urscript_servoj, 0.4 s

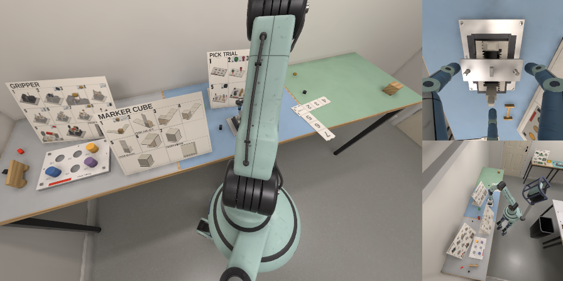R joints 77 36 110 15 33 -14, 79 -462 64, 0 0 -100, 25 -97 0, 125, tips 0 -71 146, 61 35 146, -61 35 147. Torso joints 274. Base. Head -63 57. Camera 4 148 708, 25 -48 -84, -89 -46 0
servoj([1.3497, 0.6308, 1.9238, 0.2540, 0.5752, -0.2445])
rq_move(30)
set_thumb([0.000, -0.071, 0.146])
set_index([0.061, 0.035, 0.146])
set_middle([-0.061, 0.035, 0.147])
set_torso([0.274])
set_base([0.000, 0.000, 0.0000])
set_head([-1.0979, 1.0002])

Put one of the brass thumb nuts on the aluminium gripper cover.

servoj([1.3529, 0.6067, 1.9237, 0.2450, 0.5991, -0.2369])
rq_move(29)
set_thumb([0.000, -0.071, 0.147])
set_index([0.062, 0.036, 0.146])
set_middle([-0.062, 0.036, 0.147])
set_head([-1.0961, 0.9999])
